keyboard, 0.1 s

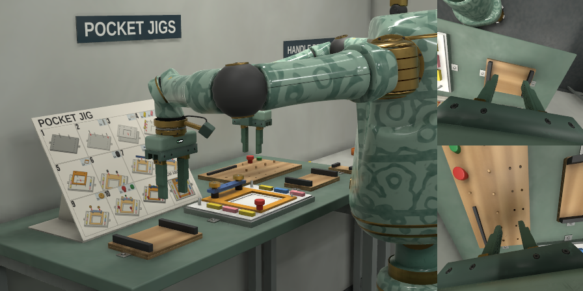R 94 389 1969, -1 100 1, 83 1 -55, 35. L -102 353 1356, 0 100 0, -63 0 -78, 50. Base. Camera 479, 0 19 98, 100 2 0

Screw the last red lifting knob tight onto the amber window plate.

R> f1 w24 q6
